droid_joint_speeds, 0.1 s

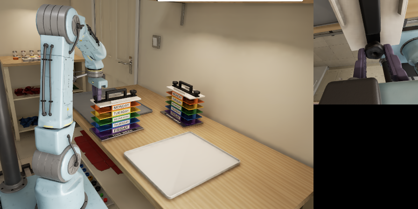R joints -39 5 11 113 -21 73 26, 305 286 190, -1 0 -100, 7 -100 0, 31. Torso joints 470. Base. Camera -80 -673 546, 57 74 -36, 81 -59 6

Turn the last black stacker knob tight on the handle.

[-0.06, 0.01, -0.15, -0.02, 0.02, 0.00, 1.85, 0.98, 0.000, 0.000, 0.000, 0.00]
